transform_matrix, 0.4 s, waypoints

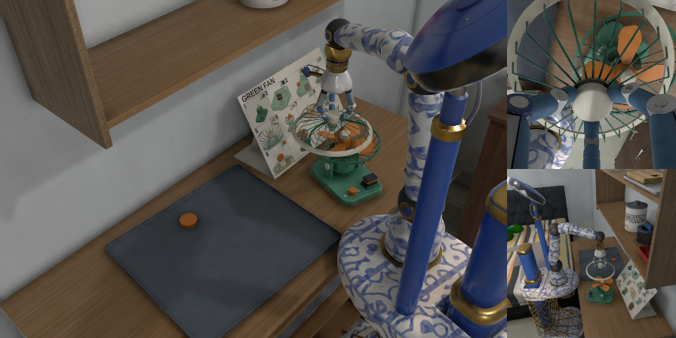R 433 -44 293, -1 2 -100, -8 -100 -2, 35, tips 0 -25 145, 23 13 146, -22 13 146. Base. Camera -499 849 1190, 64 -41 -65, -58 -82 -4
matrix: 0.996 -0.083 -0.008 0.433 -0.083 -0.996 0.016 -0.044 -0.009 -0.015 -1.000 0.293; gripper: 0.035; thumb: 0.000 -0.025 0.145; index: 0.023 0.013 0.146; middle: -0.022 0.013 0.146
base: 0.000 0.000 0.000

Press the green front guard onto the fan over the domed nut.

matrix: 0.996 -0.084 -0.007 0.449 -0.084 -0.996 0.007 -0.110 -0.008 -0.006 -1.000 0.281; gripper: 0.021; thumb: 0.000 -0.002 0.134; index: -0.007 -0.004 0.127; middle: 0.007 -0.004 0.127
